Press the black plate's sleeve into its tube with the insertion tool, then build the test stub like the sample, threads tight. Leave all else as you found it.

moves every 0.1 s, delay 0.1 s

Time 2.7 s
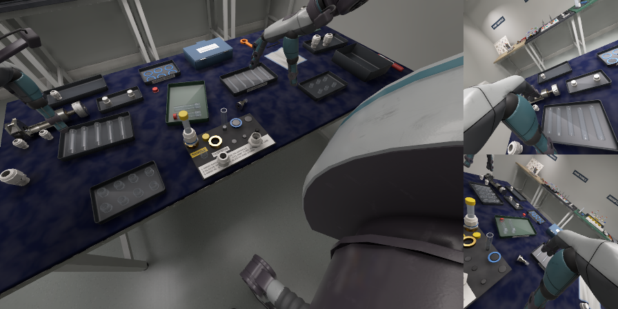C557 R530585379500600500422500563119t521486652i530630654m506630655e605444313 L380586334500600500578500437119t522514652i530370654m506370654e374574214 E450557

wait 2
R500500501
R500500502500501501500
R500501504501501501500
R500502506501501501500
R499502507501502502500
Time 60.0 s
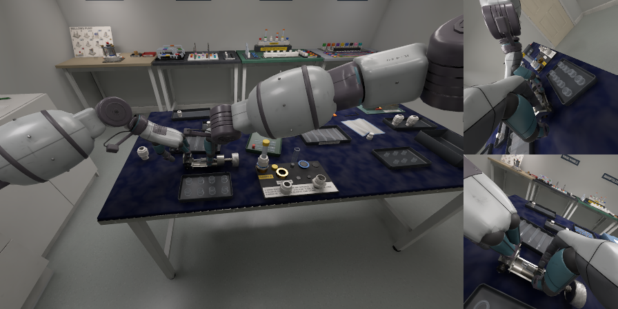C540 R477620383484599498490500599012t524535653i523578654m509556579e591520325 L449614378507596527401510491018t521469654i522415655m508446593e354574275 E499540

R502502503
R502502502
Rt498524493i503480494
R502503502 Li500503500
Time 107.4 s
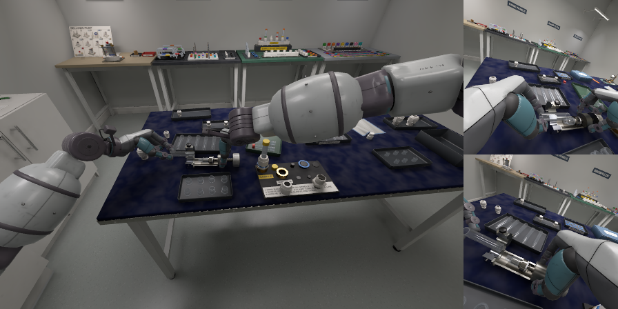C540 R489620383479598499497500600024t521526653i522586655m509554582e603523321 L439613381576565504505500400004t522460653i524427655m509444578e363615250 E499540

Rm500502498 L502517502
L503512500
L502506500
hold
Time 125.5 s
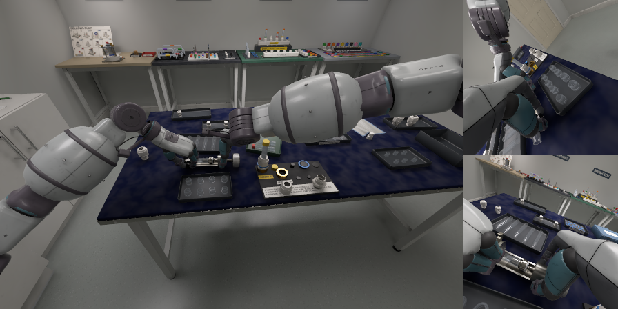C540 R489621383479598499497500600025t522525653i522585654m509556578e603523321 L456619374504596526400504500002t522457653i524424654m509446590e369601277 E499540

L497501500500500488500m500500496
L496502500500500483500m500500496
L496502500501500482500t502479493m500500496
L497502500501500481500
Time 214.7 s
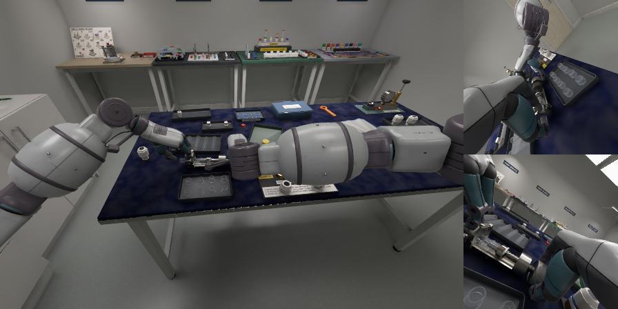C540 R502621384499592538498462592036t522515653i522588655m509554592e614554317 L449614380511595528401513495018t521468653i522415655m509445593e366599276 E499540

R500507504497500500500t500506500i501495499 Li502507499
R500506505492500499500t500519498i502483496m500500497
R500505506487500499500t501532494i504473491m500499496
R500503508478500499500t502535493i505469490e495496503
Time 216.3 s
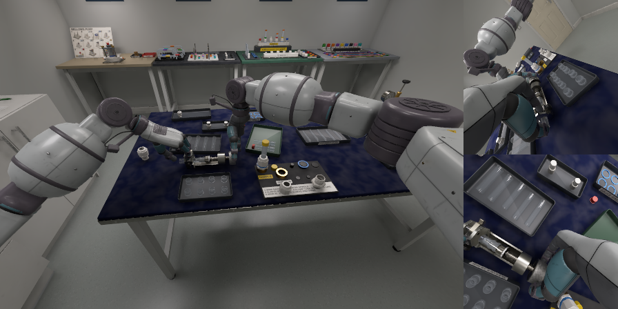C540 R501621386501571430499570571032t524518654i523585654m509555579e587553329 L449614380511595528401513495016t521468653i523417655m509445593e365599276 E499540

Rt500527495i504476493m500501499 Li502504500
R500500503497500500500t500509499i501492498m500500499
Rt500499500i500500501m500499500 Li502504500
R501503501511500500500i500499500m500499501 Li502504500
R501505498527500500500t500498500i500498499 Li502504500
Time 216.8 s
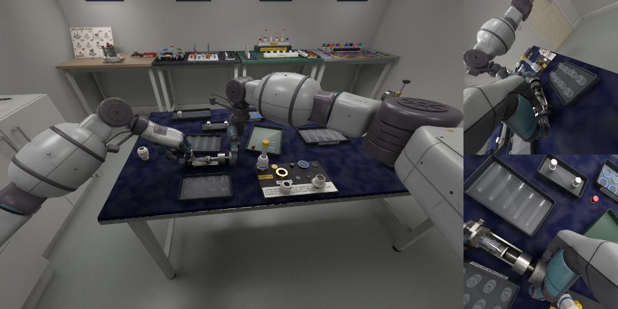C540 R501620386501570429499571570033t524518653i522588655m509555579e586553329 L449614380511595528401513495017t521468653i523417654m509445593e366599276 E499540

R501503494536500500500t500498500i500499499e548490483
R500503493538500500500t500498500i499503500e544491482
R499504493537499501500e537497483
R498504493537499501500t501500500i500502500e528500486
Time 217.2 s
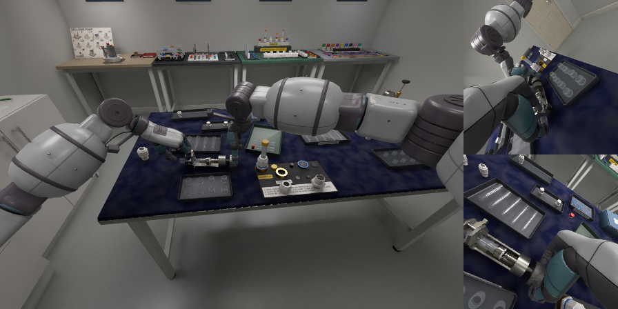C540 R502621386501595470499530595037t523513653i522587654m509555579e604549323 L449615380511595528401513495018t521468653i523415655m509445593e365599276 E499540

R499504494536500500500e518504490
R499504494534500500500e513513492
R498505495526499501500e507517494 Li502506500
R498505499513499501500
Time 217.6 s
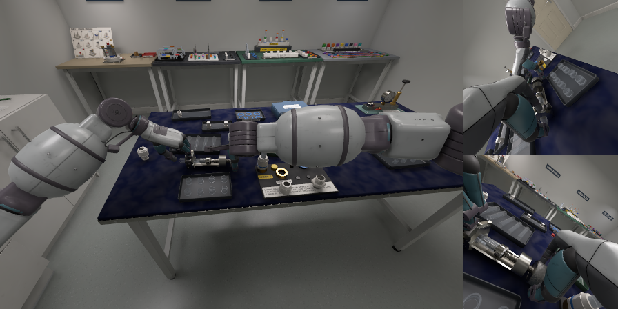C540 R502621385500597523499477597039t524513653i522589654m509555580e613551318 L449614380511595528401513495018t521468653i522415655m509445593e366599276 E499540

Rt499503500i499502500m500500503
hold
Rt499503500m500500502 Li502507500
R500505503501500499500t498502500i500498501m499500511
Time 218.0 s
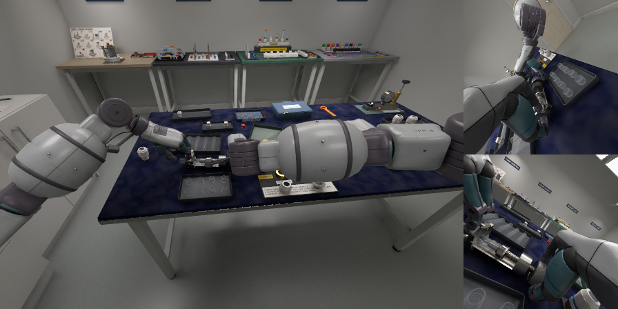C540 R501621384499594534498466594038t523514653i522591654m509555582e614554317 L449615380511595528401513495018t521468653i522415655m509445593e366599276 E499540

R500505502503500499500i500497501 Li502507499
R500505502504500500500i501496500
R500506502505501500500i501494500
Ri501494500
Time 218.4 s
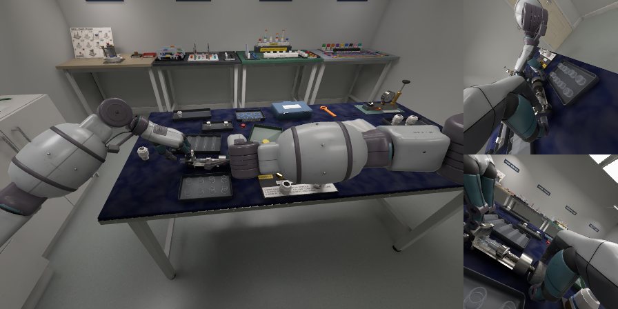C540 R501621384499593537498463593037t523514653i522589655m508554592e614555317 L449615380511595528401513495017t521468653i522415655m509445593e366599276 E499540

R500507504499500499500i500495500
R500507505494500499500t499513499i501489497m500500499
R500506506490500499500t500526496i503478493m501500496e499492502
R500504507482500499500t501536493i505469489e498494502
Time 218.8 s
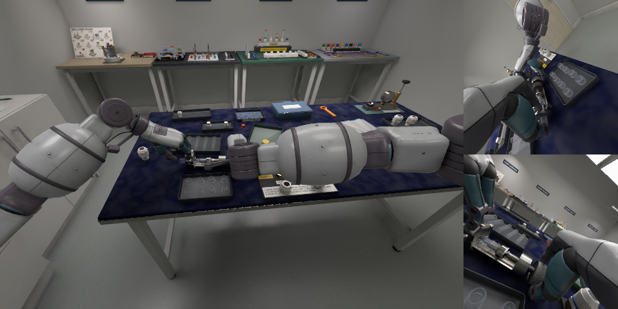C540 R501621384499593537499463593035t523515653i523586655m508554592e614555317 L449615380511595528401513495017t521468653i522415655m509445593e366599276 E499540

R500502509472500500500m500500496e493497504 Li502507499
R500501510466500500500t501537492i505470490m500500496
R500500511464500500500m500500496
R499500511463500500500t501536492m500500496
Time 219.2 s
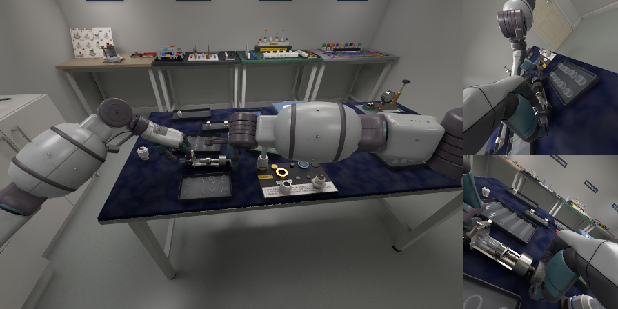C540 R501622385500600507499493600032t523516653i523583654m509555588e611552319 L449615380511595528401513495017t521468653i523415655m509445593e365599276 E499540

R499500511463500500500
R500500511463500500500m500500496e460501517 Li502508499
R500498511463500500500e452503518
R499496509471500501500m500500497
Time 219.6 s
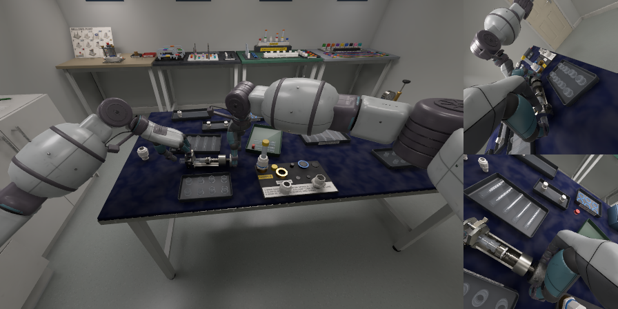C540 R501622386501587450499550587032t523516653i523584654m509555583e597552325 L449614380511595528401513495017t521468653i523416654m509445593e365599276 E499540

R500497505485500501500t501536492m500501498
R500498503 Li502507500
hold
Li502506500
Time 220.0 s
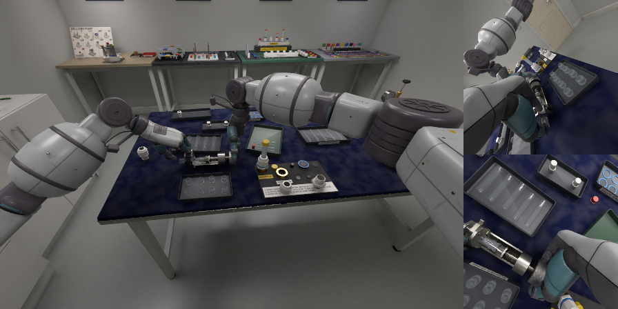C540 R501621386501571430499570571032t524517653i523584654m509555579e587553329 L449614380511595528401513495017t521468653i523417654m509445593e365599275 E499540

R501501503497500500500t499518498i502484496
R501500503495500500500t500499500i500499500 Li502505500
R501501502504500500500i500501500
R501503499520500500500
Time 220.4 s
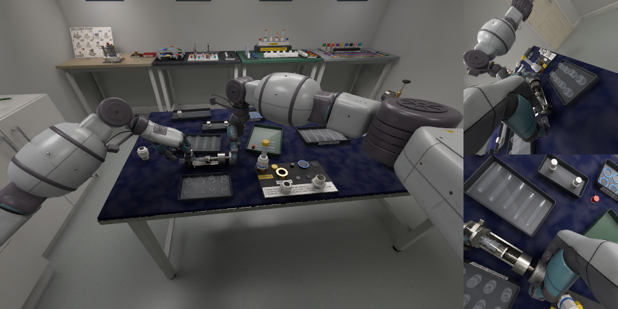C540 R501620386501570428499572570033t524517654i522587655m509556579e585553329 L449614380511595528401513495017t521468653i523417655m509445593e366599276 E499540

R500503495532500500500t500498500e546488485 Li502506500
R500503493537500500500t500498500i500500499
R499503493538500500500t500497500i499502500
R499504494538499500500i500503500
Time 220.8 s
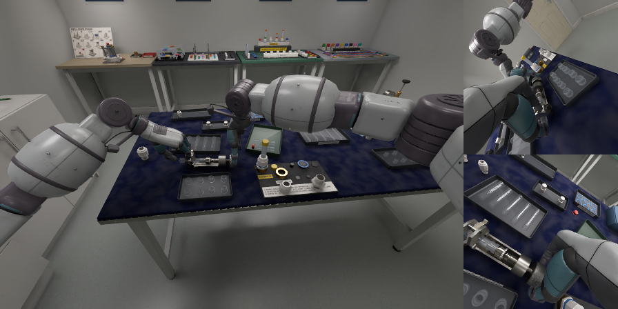C540 R501621386501593463499537593037t524514653i522586654m509556579e601549324 L449614380511595528401513495017t521468653i522415655m509445593e365599276 E499540

R499504494537499500500e523500488 Li502506499
R499504494535500501500t501499499i500501500e515505491
R498504495531500501500t501500500e510515493
R498505497519500500500e505515496 Li502507499
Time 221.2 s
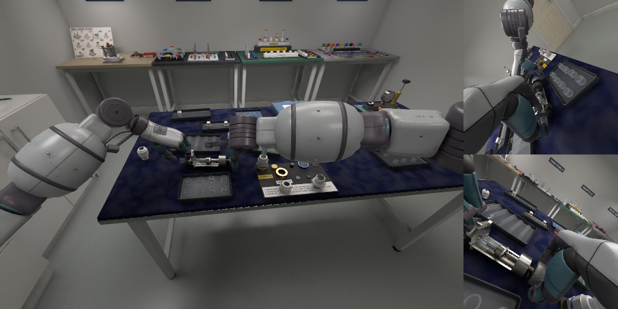C540 R502621385500598517498483598040t524512653i522589654m509556579e612550318 L449614380511595528401513495017t521468653i522415655m509445593e365599276 E499540

R499505500507500500500t498505500i499504500m500499506e500507499
R499505503t498505500
Rt498506500m500499506
Rt498503500i500499500m500500509
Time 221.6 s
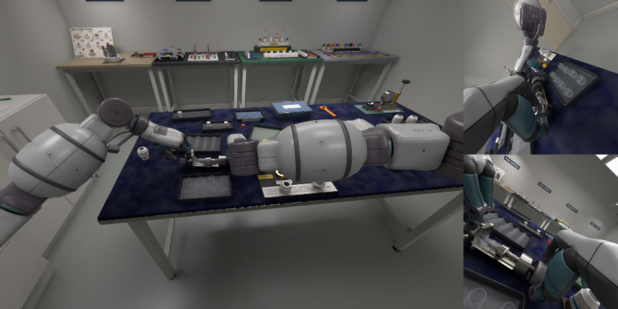C540 R501621384499594534499466594039t523514653i522592654m509555584e613554318 L449615380511595528401513495017t521468653i522415655m509445593e366599276 E499540

R500505503502500500500t499501500i501496500 Li503507499
R500505503504500500500
R501505502505500499500i500496500 Li503508499
R501506502504500499500i500497500
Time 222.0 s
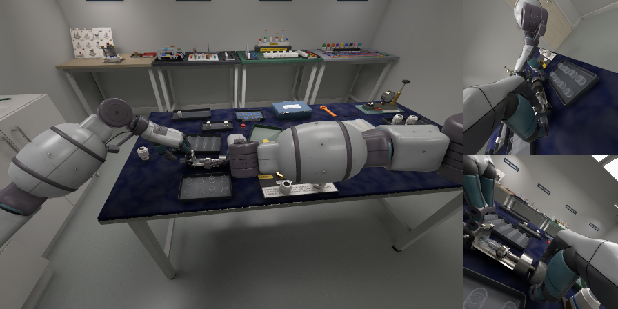C540 R501621384499593536499464593037t522515653i522590654m509554592e614554317 L449615380511595528401513495018t521468653i523415655m509445593e366599276 E499540

R500506504501500500500i500497500
R500506505497500500500i500497500
R500506506492500499500t499508500i500496500
R500505507487500499500t500520498i502485497m500500497
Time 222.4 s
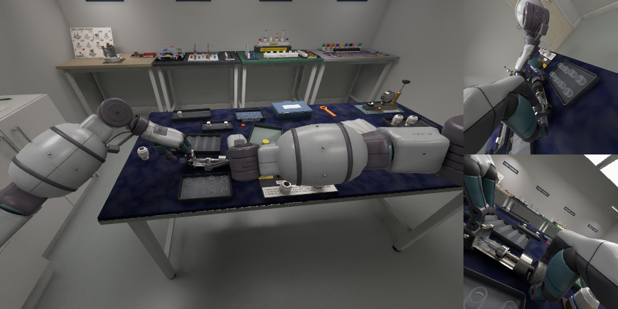C540 R501621384498593537499463593035t523515653i522587654m509554593e614555317 L449615380511595528401513495018t521468653i523415655m509445593e366599276 E499540

R500503509478500499500t501532494i504474492m500499496e496497503 Li503509499
R500500511469500499500t501535493i505471490e491495506
R500499511465500500500t501537492i505470490m500500496e483489510
R499497511464500500500m500500496
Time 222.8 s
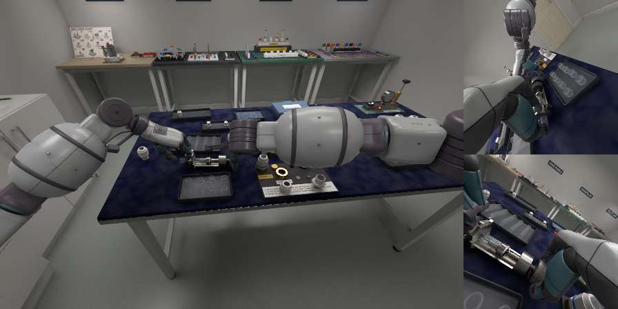C540 R501622385500599513498487599031t523517653i523584654m509554589e611553319 L450614380511595528401513495017t521468653i523415655m509445593e365599276 E499540

R499499511463500500500t500534492m500500496
R499500511463500500500t500531493m500500496 Li502507500
R499499511463500501500t500528493i505470490m500500496
R499496510466500501500e454504516 Li502504501
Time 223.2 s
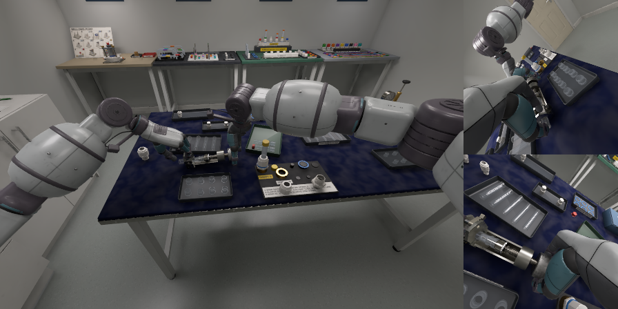C540 R501623386501590455499545590011t524533651i524575652m509554584e599552325 L449614380511595528401513495015t521468653i523419654m509445593e366599276 E499540

R499496507479500500500t500521494m500501497 Li502502501
R500497504492500500500 Li502501501
Li501500501
Ri503481493m500501498 Li501499501
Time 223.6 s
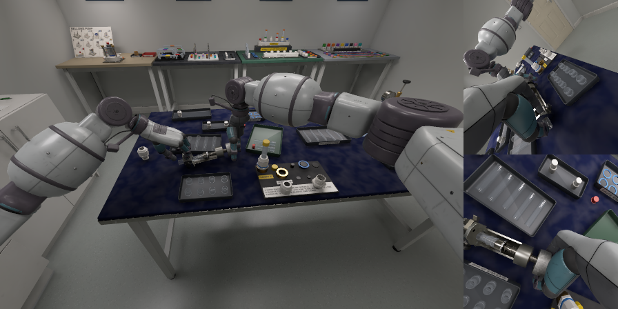C540 R501621386502571430499570571005t525537650i525570651m509555580e586553329 L449614380511595528401513495015t521468653i523420654m509445593e366599276 E499540

Rt499514496i502485495m500501499 Li501498501
R501499504497500501500t500505499i501495499m500500501 Li501497501
R501499504498500501500t500499500i500499500m500499501 Li501496501
R501501502512500501500i500500499 Li501495501
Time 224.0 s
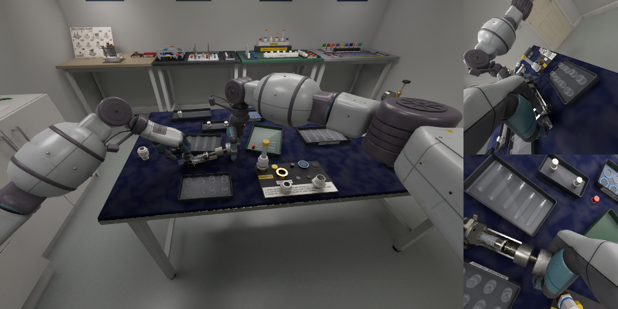C540 R501621386502570429499571570007t525536651i525571651m509556579e585553329 L449614380511595528401513495015t521468653i523420654m509445593e366599276 E499540

R501503499528500501500i500499499
R501501495536500501500t500499500i500499499 Li501495502
R500499493539500501500t500497500i500500499e545490482 Li501494502
R499499493539500501500t499491501i499508501m500499504e538494483
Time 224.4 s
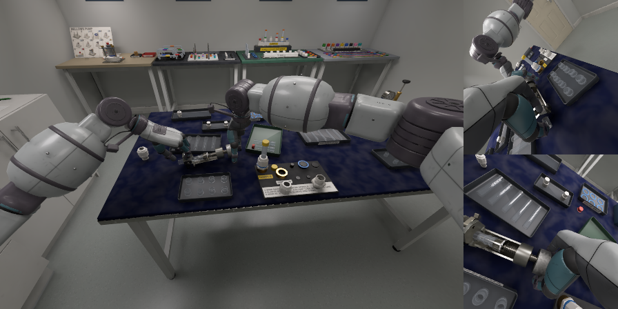C540 R502622386502590456499544590010t525535651i524575652m509555580e599551325 L449614380511595528401513495016t521468653i523419654m509445593e365599275 E499540

R498500493538500501500t498487502i498515502m500500507e528498486 Li501494502
R498500493536499501500t497486502i497517502m500500507e520502489 Li501494502
R498500494535499501500t497490501i498512501m499500508e512511492
R498503495526499501500t498495501m499500506 Li502499501
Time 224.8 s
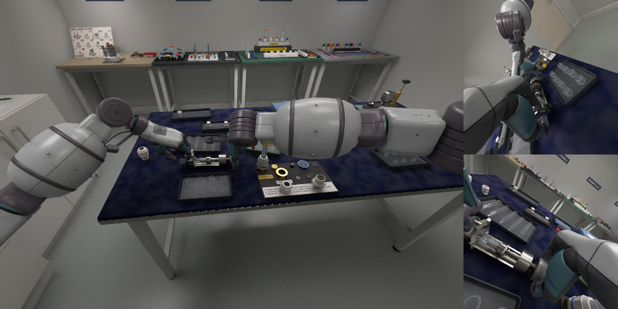C540 R502622385500599511499489599034t522520653i522593654m509554586e612550319 L449615380511595528401513495019t521468653i522413655m509445593e365599275 E499540

R498505498512500500500t500502500i500499500 Li502500501
R499504502503500500500t501506500i501495500m500500502 Li502501501
Rt501506500 Li502502501
hold
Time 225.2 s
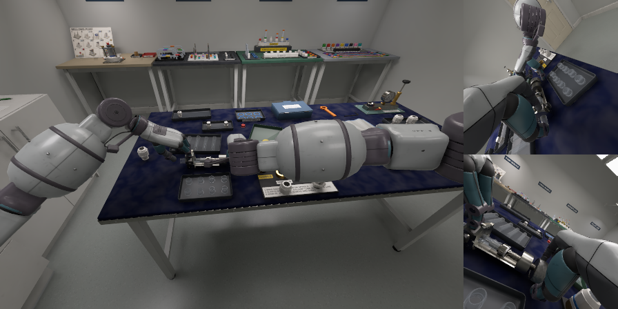C540 R501621384499594534498466594036t521519653i521597654m508554592e614554317 L449615380511595528401513495019t521468653i522412655m509445593e365599276 E499540

Rt500503500i500499500 Li502503501
Rt500501500 Li502503500
R499504503t500505499i500494499m500500499 Li502504500
Rt501509499i501489499m500500496
Rt501508499i501491499 Li502504500
Rt501506499i501493499m500500496 Li502505500
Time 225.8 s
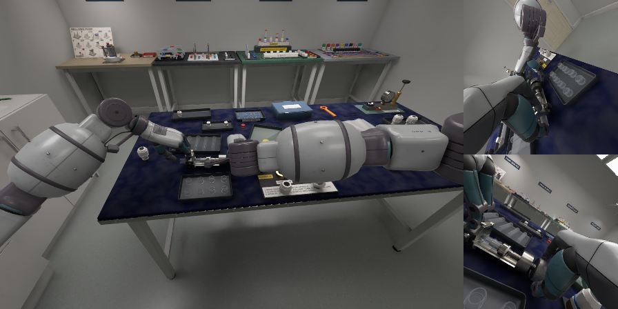C540 R501622384499594534498466594030t521523653i522593654m508554591e613554317 L449615380511595528401513495018t521468653i522413655m509445593e365599276 E499540

Rt500504500i500495500m500500496
R500503502500500500500t501506499i501494499m500500496
R500504502502500500500t501516498i502484498m500500497 Li502506500
R501504501504500500500t502527494i504473494m500501497 Li503506499
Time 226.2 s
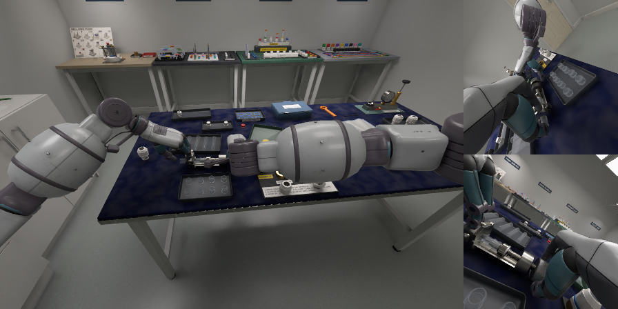C540 R501622384499594534498466594030t521523653i522593655m508554585e614554317 L449615380511595528401513495018t521468653i522414655m509445593e365599276 E499540

R501504501504500500500t503532492i505468492m500501497
R500504502504500500500t502533492i505466491m500500497 Li503507499
R500504503501500500500t502532492m500501497
R500504504497501499500
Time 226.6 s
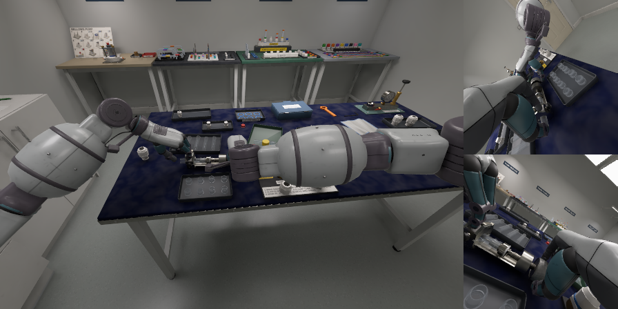C540 R501622384499592539498461592028t522525653i522592655m508555582e614556317 L449615380511595528401513495018t521468653i523414655m509445593e366599276 E499540

R501503506493501499500m500501498e499491502 Li502508500
R501502506488500500500e498490502
R501502508478500500500e497498502 Li503509499
R501501510468500499500e490496506
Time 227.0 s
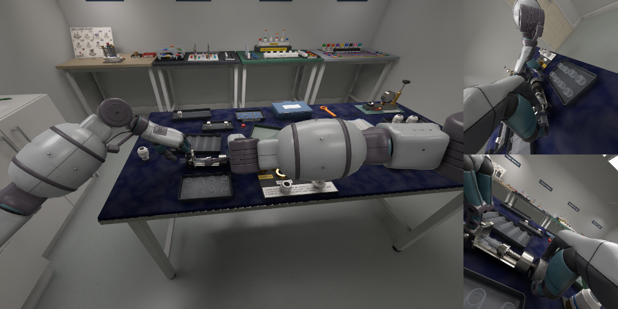C540 R501622384499595532498468595029t522524653i522592654m508556579e614553318 L449615380511595528401513495018t521468653i522414655m509445593e366599276 E499540

R501502511463500500500e483490510
R500501511463500500500 Li503509499
R500501511463500500500
R500501511463501500500
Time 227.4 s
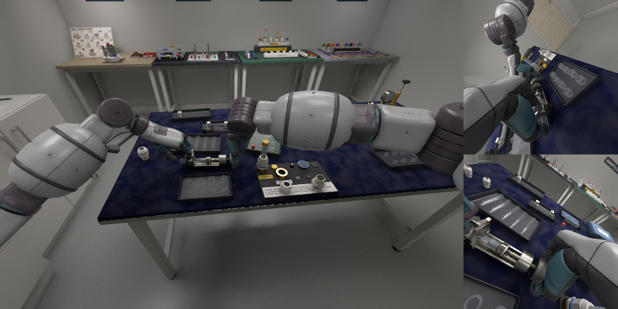C540 R502623385501598481498519598029t523523654i522590654m508556579e607551321 L450615380511595528401513495018t521468653i522414655m509445593e366599276 E499540

R499499511463501500500t501534491i505470492 Li503510499
R499500508465500500500e452506517
R500501505477500501500e468503511
R500501503490500501500t500535490
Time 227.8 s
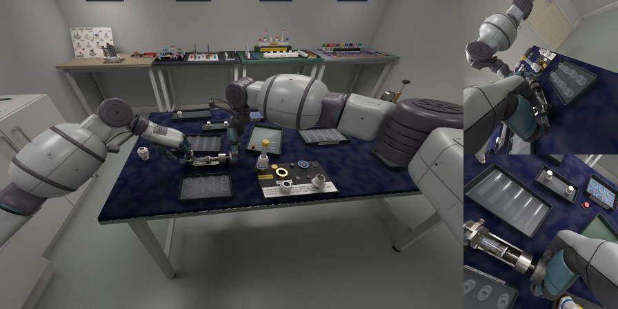C540 R501621387501576436499564576029t523523654i522590654m508556579e590553328 L450615380511595528401513495017t521468653i523416655m509445593e366599276 E499540

hold
hold
R500501502496499500500t499526494i503477495
R500501502497499500500t500509499i501492499
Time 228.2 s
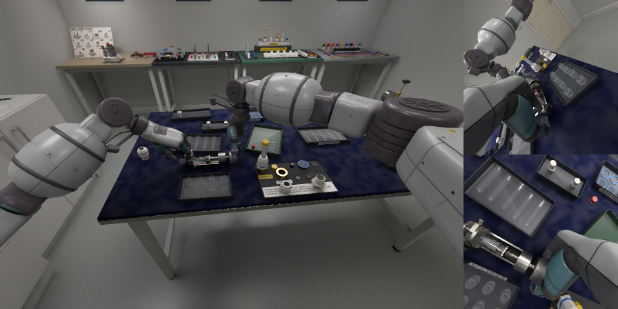C540 R501621387501572430499570572029t524524654i522590654m508556579e587553329 L449614380511595528401513495017t521468653i523416655m509445593e365599276 E499540

R500503500511500500500t500499500i500499500
R501505497527500500500i500501500
R501504495535500500500t500501500
R500503495538500501500t500501500i499504500e544492482
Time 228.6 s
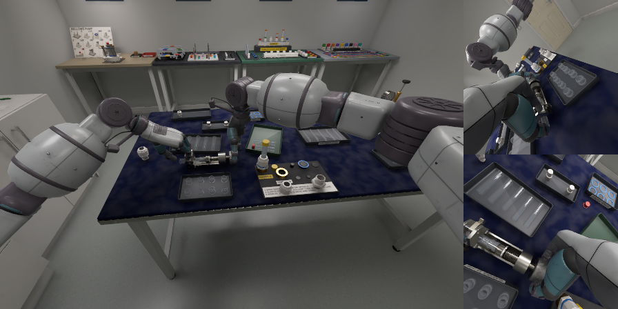C540 R502622386502583444499556583031t524520654i523588654m508556579e594552326 L449614380511595528401513495017t521468653i523416655m509445593e366599276 E499540

R499503494538500501500t500499500i499504500
R498502493537500501500e528498486
R498503494535500500500i500501500e519503490
R498503494534499500500m500499503e512513492
